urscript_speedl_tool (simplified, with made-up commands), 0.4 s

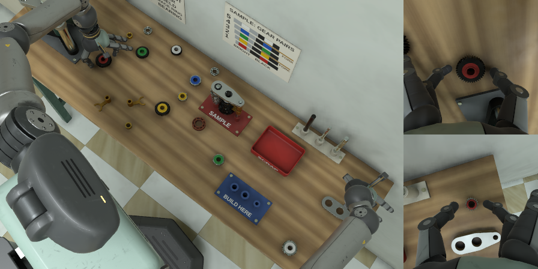R 506 1403 317, 35 88 31, 65 1 -76, 47, tips 0 -33 145, 23 103 129, 0 32 146, -23 103 129. L -355 1428 802, 5 99 -9, -86 0 -51, 73, tips 0 47 145, 23 -103 129, 0 -44 147, -23 -103 129. Base. Camera 1448, 0 94 34, 100 0 0

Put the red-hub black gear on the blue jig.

right: speedl(in_tool([0.000, 0.000, 0.000, 0.00, 0.00, 0.00]), a=5)
right: rq_move(159)
right: set_thumb([0.000, 0.000, 0.000])
right: set_index([0.000, 0.000, 0.000])
right: set_middle([0.000, 0.000, 0.000])
right: set_ring([0.000, 0.000, 0.000])
left: speedl(in_tool([0.003, -0.001, 0.002, 0.00, 0.00, 0.00]), a=5)
left: rq_move(105)
left: set_thumb([0.000, 0.000, 0.000])
left: set_index([0.000, 0.000, 0.000])
left: set_middle([0.000, -0.003, 0.000])
left: set_ring([0.000, 0.000, 0.000])
set_base([0.000, 0.000, 0.000])
